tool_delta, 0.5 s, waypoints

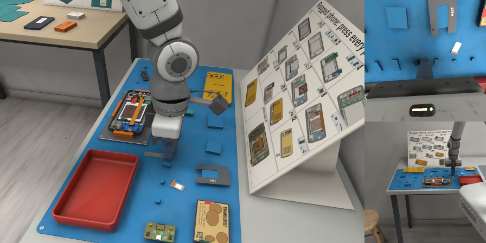R -7 395 371, 0 100 0, -13 0 -99, 0. Camera 407, 3 64 77, 100 -5 0

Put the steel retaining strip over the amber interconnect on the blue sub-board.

R355499502500500500501
